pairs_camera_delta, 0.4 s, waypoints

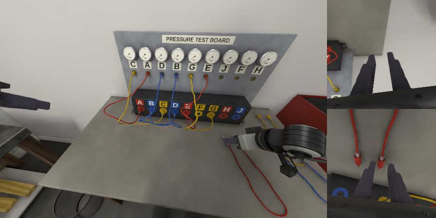R 309 145 508, -7 27 96, -99 9 -10, 26. L -394 -10 344, -4 14 99, -100 5 -5, 26. Base. Head -4 42. Camera 486, 0 -74 -67

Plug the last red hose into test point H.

R: position x=-2 y=+11 z=+20 rotation rx=+7.6 ry=-0.9 rz=+0.8 | L: position x=+0 y=+0 z=+0 | base forward=+0 left=+0 turn_left=+0.0 | head pan=-0.1 tilt=+0.0
